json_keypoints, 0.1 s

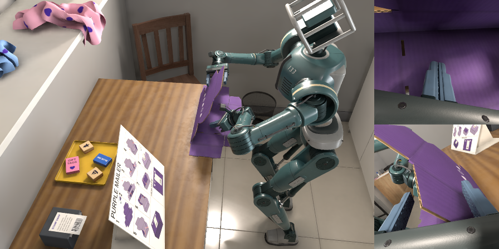R 430 -135 961, 1 100 -7, 97 -2 -24, 76. L 433 43 838, 73 -30 -62, -38 -92 0, 0. Base. Camera 374 1310 2009, 11 -73 -68, -99 -12 -2
{"right": {"points": [429.8, -254.4, 969.0, 383.7, -133.7, 972.0, 477.3, -135.8, 949.2]}, "left": {"points": [345.6, 79.0, 911.8, 429.2, 33.8, 837.8, 436.9, 52.3, 837.9]}, "base": [0.0, 0.0, 0.000]}

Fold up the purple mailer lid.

{"right": {"points": [487.6, -275.6, 983.7, 448.1, -154.2, 1004.4, 531.8, -157.1, 956.9]}, "left": {"points": [346.5, 79.7, 902.8, 427.0, 33.4, 825.8, 436.5, 56.5, 825.9]}, "base": [-0.1, 0.0, 0.000]}
